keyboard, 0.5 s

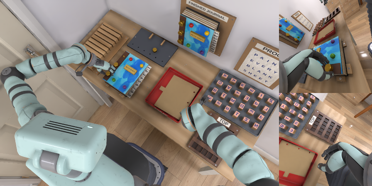R 73 867 227, -38 71 59, 39 71 -59, 20, tips 13 23 104, 20 56 105, 5 56 105. L -283 965 495, -1 100 0, -100 -1 3, 26, tips 13 -20 104, 20 -59 105, 6 -59 105. Base. Camera 1029, -12 92 36, 99 12 0

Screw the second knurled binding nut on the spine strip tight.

L> d1 f1 s1 q58
